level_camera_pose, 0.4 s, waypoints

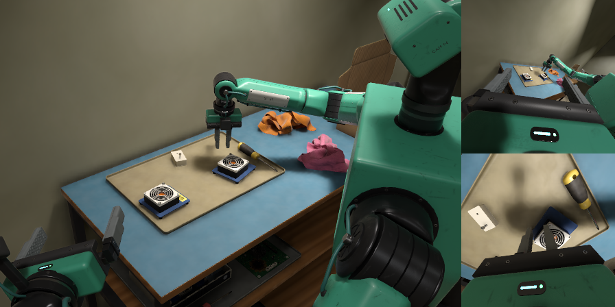R 13 768 1270, 0 100 0, 99 -1 17, 24. L -194 438 479, -4 7 100, 94 -33 6, 110. Base. Camera 853, 3 53 84, 100 -5 0
R503692567500600500599499517024 L451610370496507600594467506110 B500500500

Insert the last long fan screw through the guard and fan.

R491692567500600500579500562024
